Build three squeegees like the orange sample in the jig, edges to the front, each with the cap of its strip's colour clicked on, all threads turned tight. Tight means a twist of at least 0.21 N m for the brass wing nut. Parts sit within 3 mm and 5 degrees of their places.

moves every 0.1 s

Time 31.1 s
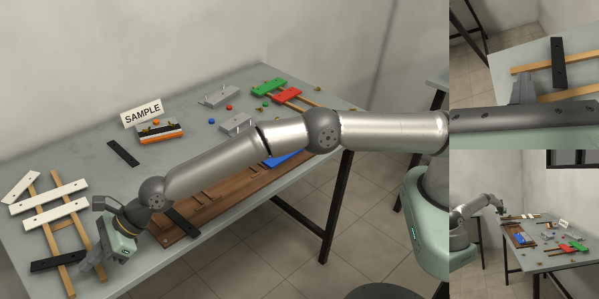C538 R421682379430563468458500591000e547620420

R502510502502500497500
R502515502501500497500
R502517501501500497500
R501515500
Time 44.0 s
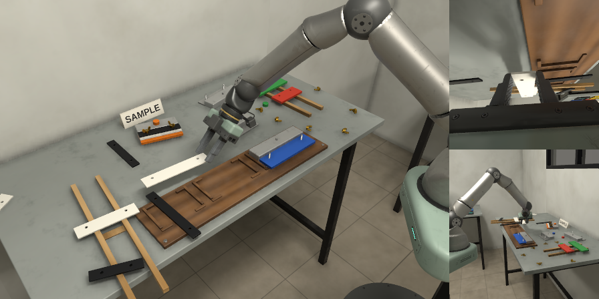C538 R485678471446575461559500419037e573574461

R558497526500498499500
R557498526500498499500e525482510
R557497526
R557497526500498500500
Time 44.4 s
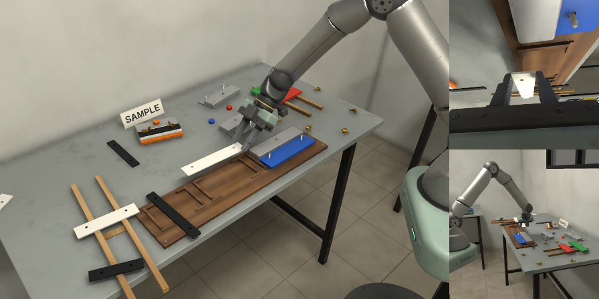C538 R511676482448576460561500421037e586565466

R558497526500498500500
R558497526
R557497526499498499500
R557497527
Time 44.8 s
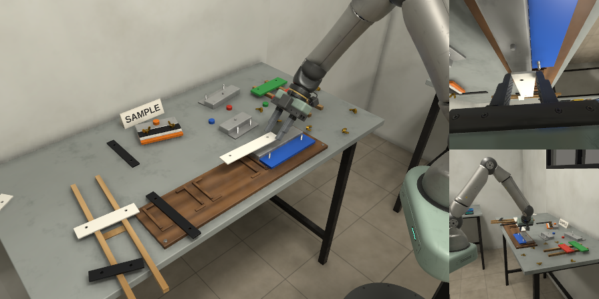C538 R536675493449575459563500422037e597560471

R556498526500498500500
R554498525
R546502520
R535506516500499499500
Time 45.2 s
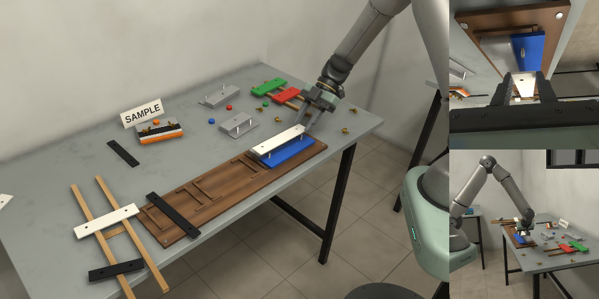C538 R558675503449575458564501423037e605558476

R520510510
R508512504
hold
R500502500
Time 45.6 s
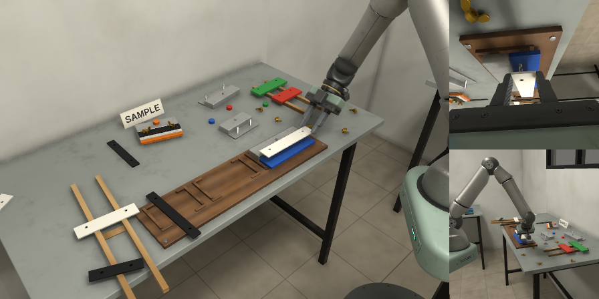C538 R562679505450576458564500423037e606560479

hold
hold
R500504500
R500509500
R500510500
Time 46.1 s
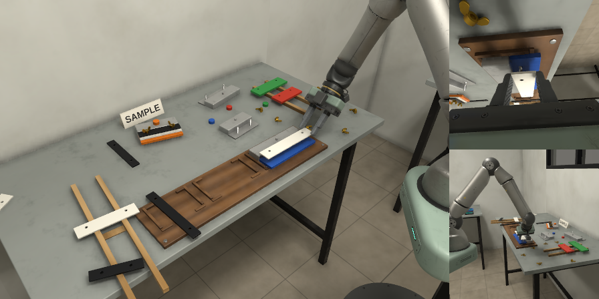C538 R562681505450576458564500423037e605561480

R500507500
hold
R500501500
hold
hold
